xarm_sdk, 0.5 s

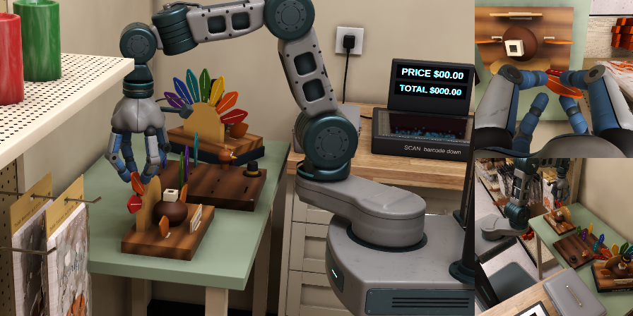R 550 -98 164, 0 0 -100, 85 53 0, 31, tips 0 -25 157, 25 0 158, 0 25 158, -25 0 157. Camera 461 1396 721, -7 -94 -33, -100 6 4
arm.set_servo_cartesian([549.8, -97.9, 163.6, -179.9, -0.3, 121.9])
arm.set_gripper_position(165)
arm.move_thumb(0.0, -25.0, 157.4)
arm.move_index(24.9, 0.0, 157.6)
arm.move_middle(0.0, 25.2, 157.6)
arm.move_ring(-25.1, 0.0, 157.2)

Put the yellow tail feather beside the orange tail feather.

arm.set_servo_cartesian([551.8, -144.0, 207.5, -180.1, -0.7, 121.9])
arm.set_gripper_position(154)
arm.move_thumb(0.0, -24.4, 157.6)
arm.move_index(24.5, 0.0, 157.9)
arm.move_middle(0.0, 24.4, 157.9)
arm.move_ring(-24.4, 0.0, 157.5)
